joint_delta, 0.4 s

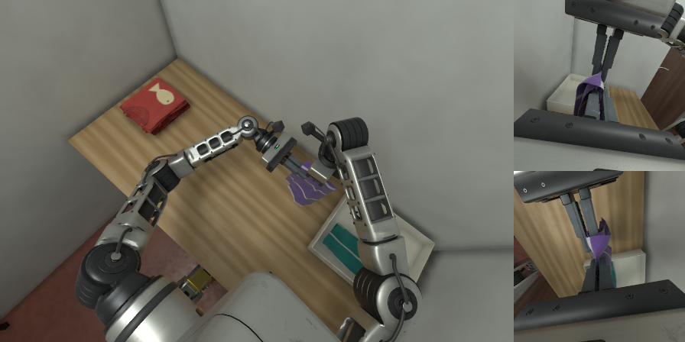R joints 99 -5 -82 50 -90 105 -35, 516 28 1070, -1 -7 -100, 100 0 -1, 4. L joints 46 32 -36 80 -52 67 -73, 510 62 1045, 0 -100 -6, -100 0 0, 4. Torso joints 418. Base. Camera 224 61 1653, 31 16 -94, 63 -77 8

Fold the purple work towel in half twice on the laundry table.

R500501500500498498501501 L498501500505500498501496
